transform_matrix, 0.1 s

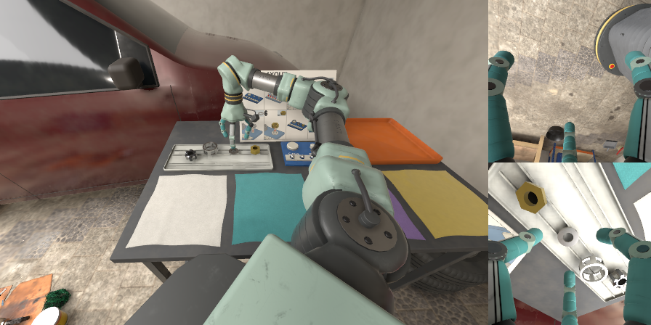R 464 -507 86, 0 1 -100, 48 88 0, 78, tips 0 -47 147, 40 23 147, -41 23 146. L 336 391 170, 0 0 -100, 0 -100 0, 142, tips 0 82 147, 71 -41 147, -71 -41 147. Base. Head -52 42. Camera 75 -66 488, 46 -58 -67, -79 -62 0
right matrix: -0.878 0.478 -0.004 0.464 0.478 0.878 0.006 -0.507 0.006 0.003 -1.000 0.086; gripper: 0.078; thumb: 0.000 -0.047 0.147; index: 0.040 0.023 0.147; middle: -0.041 0.023 0.146
left matrix: 1.000 0.000 -0.001 0.336 0.000 -1.000 -0.001 0.391 -0.001 0.001 -1.000 0.170; gripper: 0.142; thumb: 0.000 0.082 0.147; index: 0.071 -0.041 0.147; middle: -0.071 -0.041 0.147
base: 0.000 0.000 0.000
head: -0.906 0.733

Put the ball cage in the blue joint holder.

right matrix: -0.902 0.431 0.000 0.512 0.431 0.902 -0.001 -0.477 -0.001 -0.001 -1.000 0.086; index: 0.041 0.023 0.147
left matrix: 1.000 0.000 0.000 0.336 0.000 -1.000 -0.002 0.391 0.000 0.002 -1.000 0.170
